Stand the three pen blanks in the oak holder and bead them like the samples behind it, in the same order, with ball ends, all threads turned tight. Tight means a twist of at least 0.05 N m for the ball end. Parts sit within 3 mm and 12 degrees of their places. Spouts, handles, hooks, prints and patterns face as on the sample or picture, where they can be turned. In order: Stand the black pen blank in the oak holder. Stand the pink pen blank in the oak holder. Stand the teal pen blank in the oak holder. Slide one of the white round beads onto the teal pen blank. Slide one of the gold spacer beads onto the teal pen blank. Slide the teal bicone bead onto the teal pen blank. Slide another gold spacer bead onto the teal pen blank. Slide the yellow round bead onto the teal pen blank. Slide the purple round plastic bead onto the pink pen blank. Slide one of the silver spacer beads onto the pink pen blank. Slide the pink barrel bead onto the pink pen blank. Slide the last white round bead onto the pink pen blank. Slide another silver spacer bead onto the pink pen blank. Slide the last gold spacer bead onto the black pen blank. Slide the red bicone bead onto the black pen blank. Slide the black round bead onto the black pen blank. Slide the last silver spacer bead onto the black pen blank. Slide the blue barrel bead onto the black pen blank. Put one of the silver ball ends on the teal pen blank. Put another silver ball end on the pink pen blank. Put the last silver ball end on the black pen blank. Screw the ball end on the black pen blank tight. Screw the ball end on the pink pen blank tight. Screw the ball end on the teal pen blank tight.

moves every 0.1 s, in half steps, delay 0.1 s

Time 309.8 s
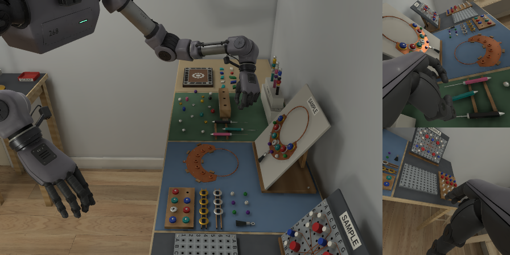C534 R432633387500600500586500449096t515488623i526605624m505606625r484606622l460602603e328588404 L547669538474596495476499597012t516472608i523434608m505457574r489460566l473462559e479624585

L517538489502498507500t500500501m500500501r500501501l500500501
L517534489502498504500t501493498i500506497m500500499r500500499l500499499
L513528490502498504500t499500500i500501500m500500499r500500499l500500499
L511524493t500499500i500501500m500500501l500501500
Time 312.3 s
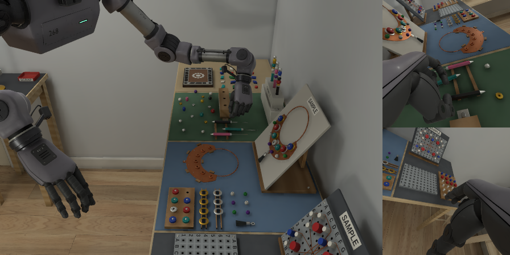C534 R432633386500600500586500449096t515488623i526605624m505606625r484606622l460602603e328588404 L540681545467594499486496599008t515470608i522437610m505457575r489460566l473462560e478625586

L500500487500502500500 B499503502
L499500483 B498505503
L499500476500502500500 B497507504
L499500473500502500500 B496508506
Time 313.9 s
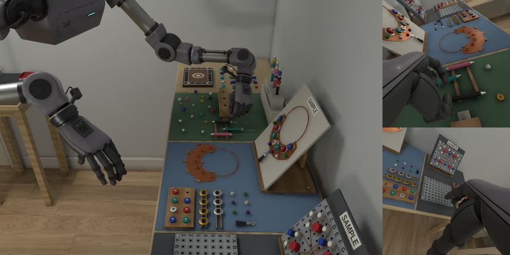C534 R445633410500600500590500457096t515488623i526605624m505606625r484606622l460602603e340588419 L541681545467594499486496599008t515470608i522437610m505457575r489460566l473462560e478624585

L499498452500504500500 B494513509
L498500456500504500500 B494512508
L498500459 B495511507
L500500463501502498500 B496510507
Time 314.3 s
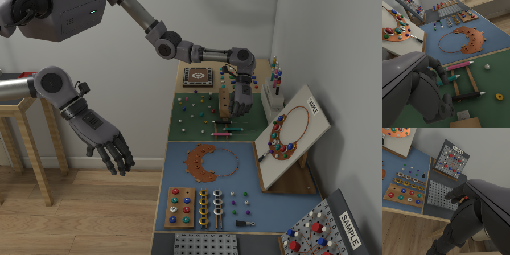C534 R449633418500600500591500459096t515488623i526605624m505606625r484606622l460602603e343588424 L540681545466594499487496599008t515470608i522437610m505457575r489460566l473462560e479622586

L502500470501502498500 B496509506
L499498473498502499500 B497508505
L498500480500502500500 B498506504
L500500484500502500500 B498504503
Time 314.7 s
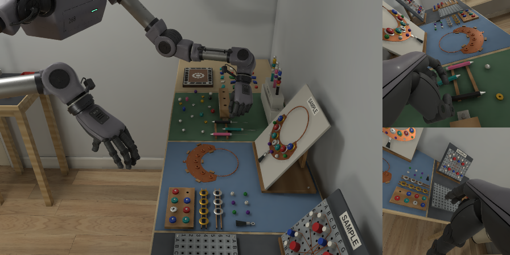C534 R451633423500600500592500461096t515488623i526605624m505606625r484606622l460602603e346588428 L540681545467594499486496599008t515470608i522437610m505457575r489460566l473462560e479620587

L500500487
B499501500
hold
hold
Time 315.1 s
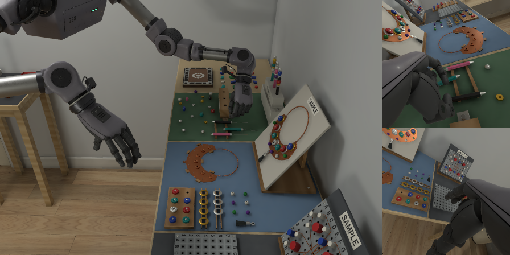C534 R452633424500600500592500461096t515488623i526605624m505606625r484606622l460602603e346588429 L540682545467594499487496599008t515470608i522437610m505457575r489460566l473462560e480619587

hold
hold
R500502500
R500506500e500506500 L500498500e499508502
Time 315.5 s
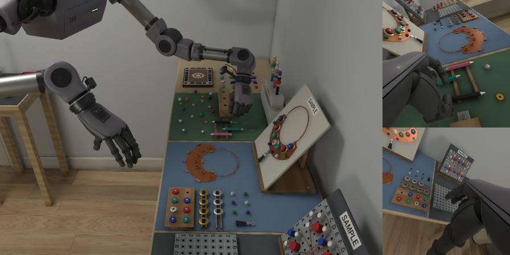C534 R452633425500600500592500461096t515488623i526605624m505606625r484606622l460602603e346588429 L540681545467594499487496599008t515470608i522437610m505457575r489460566l473462560e480619587

R500514500e500510497 Le496520502
R500522500e501520498 Le495528503
R500526500e500528500 Le495532503
R500532500e500532500 Le497538503
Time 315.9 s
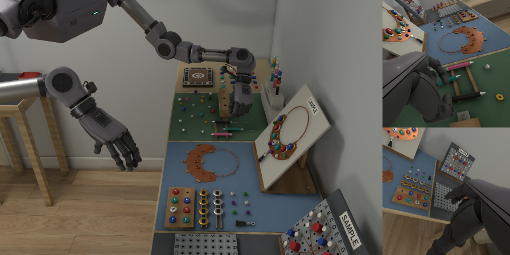C534 R452637424500600500592500461096t515488623i526605624m505606625r484606622l460602603e346591429 L540681545467594499487496599008t515470608i522437610m505457575r489460566l473462560e479623587

R500536500e501534498 Le497540503
R500538500e501538498 Le497544503
R500538500e501538498 Le500542503
R502538501e500540500 Le502540501
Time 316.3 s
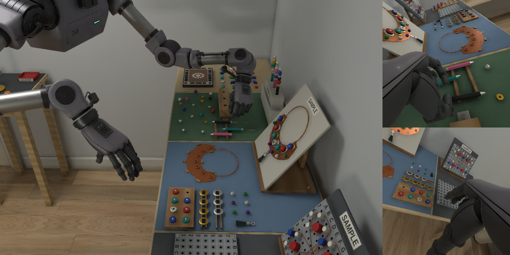C534 R451644424500600500592500461096t515488623i526605624m505606625r484606622l460602603e346599429 L540681545467595499487496599008t515470608i522437610m505457575r489460566l473462560e478632588

R500538500e500538500 Le502536501
R500534500e500534500 Le502532501
R500528500e500528500 L500500500e503526500
R500524500e500524500 Le503522500
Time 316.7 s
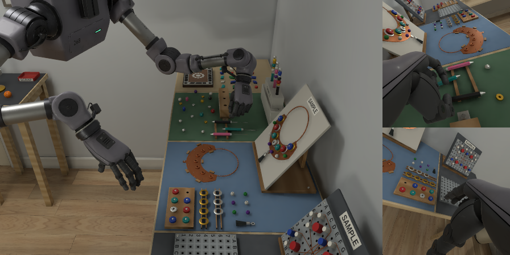C534 R452653425500600500592500461096t515488623i526605624m505606625r484606622l460602603e346607429 L540681545467595499487496599008t515470608i522437610m505457575r489460566l473462560e478640588

R500518500e500518500 L500502500e503516500
R500510500e500510500 Le503508500
Re500504500
L500500500
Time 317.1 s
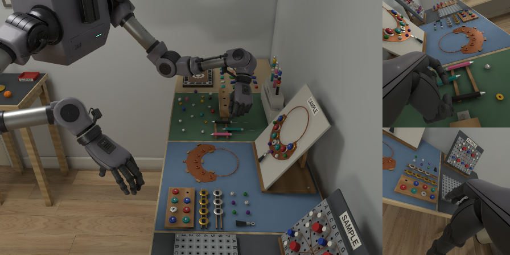C534 R452656425500600500592500461096t515488623i526605624m505606625r484606622l460602603e346611429 L540681545467594499487496599008t515470608i522437610m505457575r489460566l473462560e478644588

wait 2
L503502497506500500500
L504500495514500499500
L506498492523500498500
L508498491525500498500
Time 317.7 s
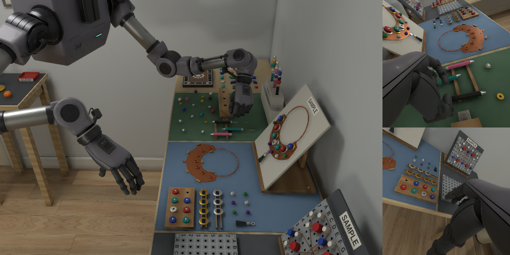C534 R452656425500600500592500461096t515488623i526605624m505606625r484606622l460602603e346611429 L541682544467594504487491599008t515470608i522437610m505457575r489460566l473462560e479642586

L506500492520500498500
L504500495514500499500
L501500498508500499500
hold
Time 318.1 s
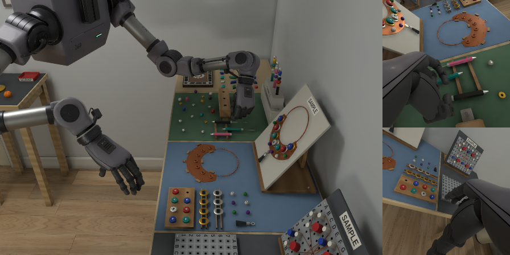C534 R452656424500600500592500461096t515488623i526605624m505606625r484606622l460602603e346611429 L542681544468593517486478597008t515470608i522437610m505457575r489460566l473462560e480639579

hold
hold
L497510503
L496522505
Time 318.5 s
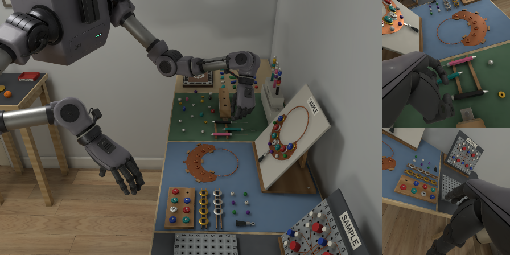C534 R452656425500600500592500461096t515488623i526605624m505606625r484606622l460602603e346611429 L542681543469593519486476596008t515470608i522437610m505457575r489460566l473462560e480638579

L494532508
L492536509
L491534508
L492526506
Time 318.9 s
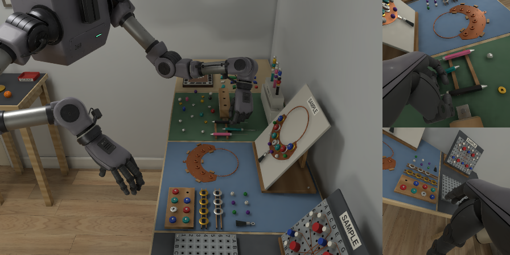C534 R452656425500600500592500461096t515488623i526605624m505606625r484606622l460602603e346611429 L540688545468593519486476596008t515470608i522437610m505457575r489460566l473462560e478640580

L493518505
L495514503
hold
hold
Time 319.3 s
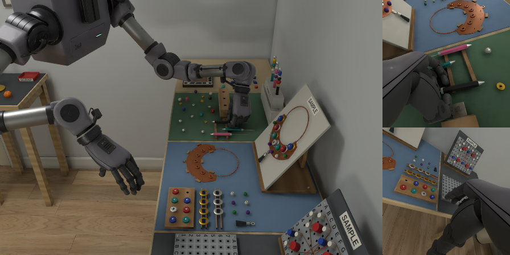C534 R452656425500600500592500461096t515488623i526605624m505606625r484606622l460602603e346611429 L539692546469593519486476596008t515470608i522437610m505457575r489460566l473462560e477642581

hold
Lt501496500i500503500
Lt500494500i499505500
hold
L500500500t500497500i500505500
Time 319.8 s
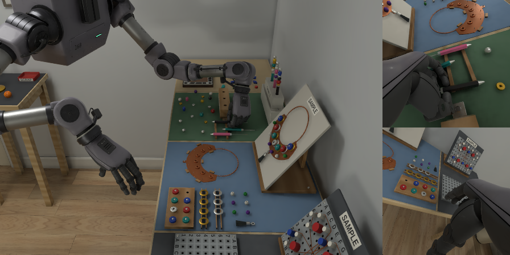C534 R452656425500600500592500461096t515488623i526605624m505606625r484606622l460602603e346611429 L539692546469593519486476596004t516467608i522440610m505457575r489460566l473462560e477642581

Lt500503500i500501500
Lt501500499i500502499m500500499r500500499l500500499
Lt501498498i500502498m500500497r500500497l500500497
Lt501496499i500504498
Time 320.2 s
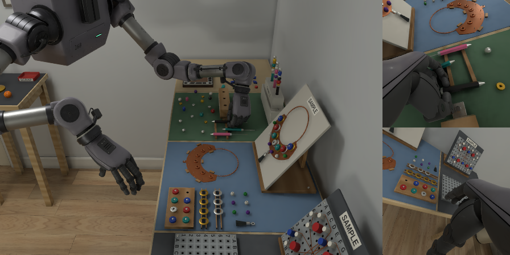C534 R452656425500600500592500461096t515488623i526605624m505606625r484606622l460602603e346611429 L539692546469593519486476596002t516467608i522443609m505457574r489460566l473462559e477642581

Lt500497499m500500497r500500497
Lm500500497r500500497l500500498
Lt500497499m500500497l500500498
Lm500500497r500499497l500500498
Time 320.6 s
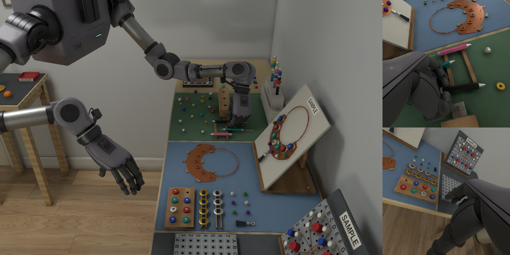C534 R452656425500600500592500461096t515488623i526605624m505606625r484606622l460602603e346611429 L539692546469593519486476596000t515466608i522444609m505456571r489460562l473462557e477642581

Lm500500497l500499498
L500492500498500499500
L500476500498500496500
L499456502494504485500
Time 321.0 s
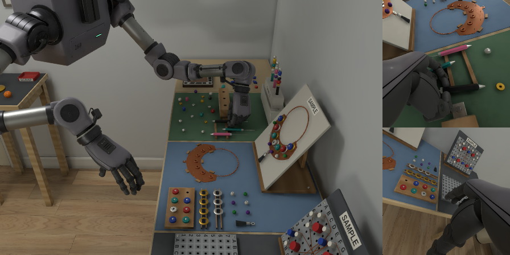C534 R452656425500600500592500461096t515488623i526605624m505606625r484606622l460602603e346611429 L539692546469593519486476596000t515465608i522444609m505456567r488459559l473461554e477643581

L499440502486510467500
L496434505481514455500
L494438508479516448500
L494442510477516444500
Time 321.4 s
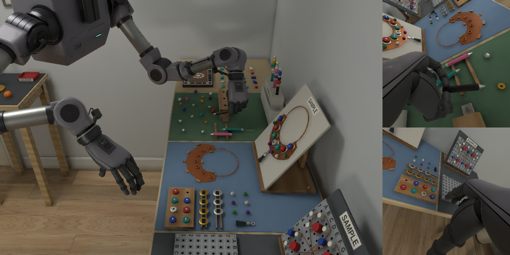C534 R452656425500600500592500461096t515488623i526605624m505606625r484606622l460602603e346611429 L540678546496600509489490599000t515465608i522444609m505456567r488459559l473461554e470649584

L494448513475518442500
L496452517477518444500
L495456522476516445500
L492464528476516445500
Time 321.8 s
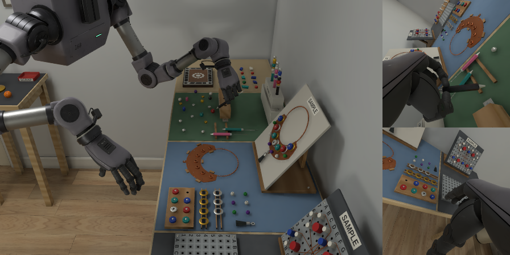C534 R452656425500600501592500461096t515488623i526605624m505606625r484606622l460602603e346611429 L540667549538592490502510599000t515465608i522444609m505456567r488459559l473461554e458658593

L490470533475518442500
L489480541475518442500
L488492548475516442500
L489506551476516448500
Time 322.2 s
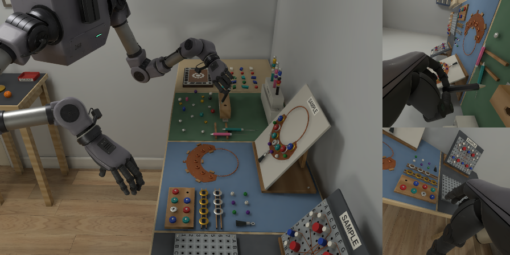C534 R452656424500600501592500461096t515488623i526605624m505606625r484606622l460602603e346611429 L539660555569565468522523595000t515465608i522444609m505456567r488459559l473461554e446663617

L488516548478516452500
L494518542484510463500
L497518529489506475500
L500512516493504486500t502496499i500502500
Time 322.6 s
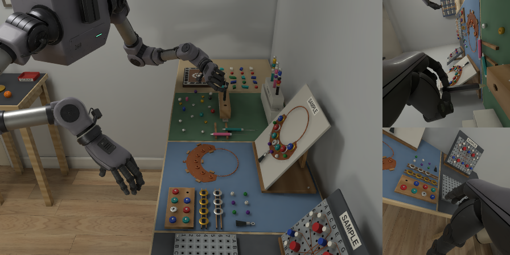C534 R452656425500600501592500461096t515488623i526605624m505606625r484606622l460602603e346611429 L538661564581536454539526588000t515465608i522445609m505456567r488459559l473461554e439655646

hold
L499500502
hold
hold
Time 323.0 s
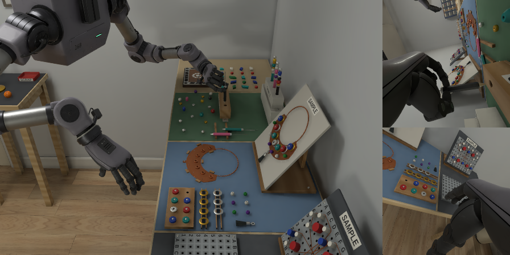C534 R452656425500600500592500461096t515488623i526605624m505606625r484606622l460602603e346611429 L538662566582531452541527587000t516465608i522444610m505456567r488459559l473461554e439653650

hold
L503510500
L503518500498500499500
L503520500
L500520500
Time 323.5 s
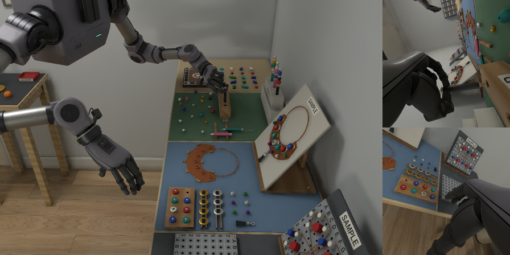C534 R452656425500600500592500461096t515488623i526605624m505606625r484606622l460602603e346611429 L538664566582531452541527587000t516465608i522444610m505456567r488459559l473461554e439653650

L500520500
L500522500
L500526500
L500530500
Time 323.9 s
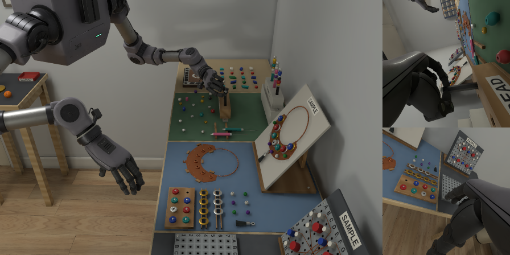C534 R452656425500600500592500461096t515488623i526605624m505606625r484606622l460602603e346611429 L538668565582530452541527587000t516465608i522444610m505456567r488459559l473461554e438654648

L500528500
L500520500
L500512500
hold
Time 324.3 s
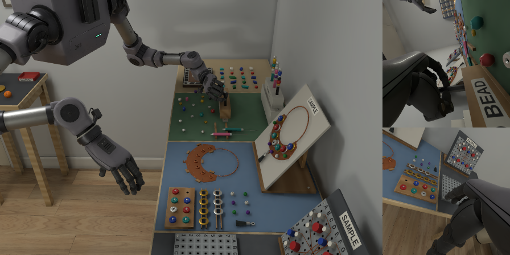C534 R452656425500600500592500461096t515488623i526605624m505606625r484606622l460602603e346611429 L538674565582531452541527587000t516464608i522444610m505456567r488459559l473461554e438655646

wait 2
Lt500499499i500502499
Lt499500500i500501500
L499500502t500501500i500499500
hold
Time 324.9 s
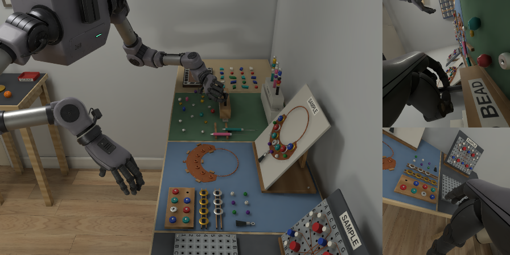C534 R452656425500600500592500461096t515488623i526605624m505606625r484606622l460602603e346611429 L538674565582531452541527587000t515465608i522444610m505456567r488459559l473461554e438655646

Lt501501500i500499500
Lt501502500i500498500
Lt500506501i500494500
Lt500505500m500500504r500501503l500501503
